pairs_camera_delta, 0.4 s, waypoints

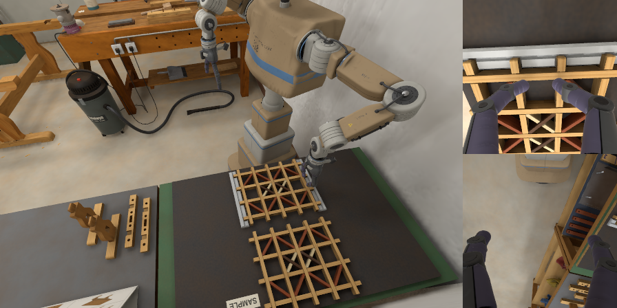R -84 -349 960, 4 61 79, 44 70 -56, 126, tips 0 -74 146, 0 74 147. L 330 111 921, 3 61 79, 19 77 -60, 30, tips 0 25 145, 0 -22 145. Base. Camera 881, -4 -61 -79

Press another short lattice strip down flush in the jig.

R: position x=+0 y=-3 z=+1 rotation rx=-0.2 ry=+0.0 rz=+0.0 index index_x=+0 index_y=+0 index_z=+0 | L: position x=+0 y=-7 z=-6 rotation rx=-0.1 ry=-0.1 rz=-0.5 grip=+14 thumb thumb_x=+0 thumb_y=+8 thumb_z=+1 index index_x=+0 index_y=-9 index_z=+2 | base forward=+0 left=+0 turn_left=+0.0
